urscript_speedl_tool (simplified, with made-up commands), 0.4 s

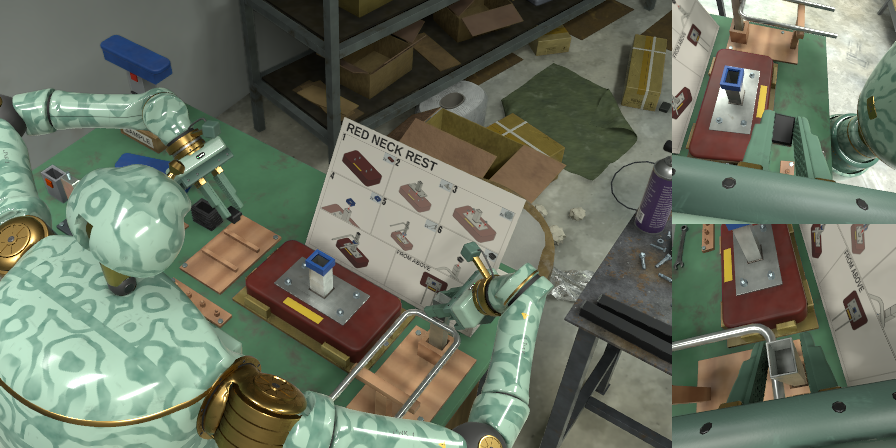R 162 1149 908, -58 69 43, 61 1 79, 33. L -213 1021 1035, 55 67 -50, -67 0 -74, 20. Base. Camera 1298, -1 72 70, 100 2 0

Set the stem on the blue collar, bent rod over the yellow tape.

right: speedl(in_tool([0.000, 0.000, 0.001, 0.01, 0.00, 0.00]), a=5)
right: rq_move(255)
left: speedl(in_tool([0.000, 0.000, 0.000, 0.00, 0.00, 0.00]), a=5)
left: rq_move(255)
set_base([0.000, 0.000, 0.000])
